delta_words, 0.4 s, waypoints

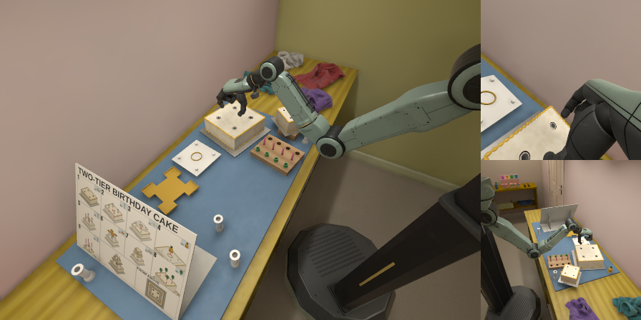R -44 601 815, -14 99 7, -89 -16 42, 44, tips 20 12 146, 20 98 146, 8 52 89, -13 48 79. Base. Camera 790, 0 75 66, 100 1 0

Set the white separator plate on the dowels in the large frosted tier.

R left 114 down 70 near 96 tipnear 2 ccw 4 tipright 4 close 14t502510483i501492486m500500501r500500500 B500500500
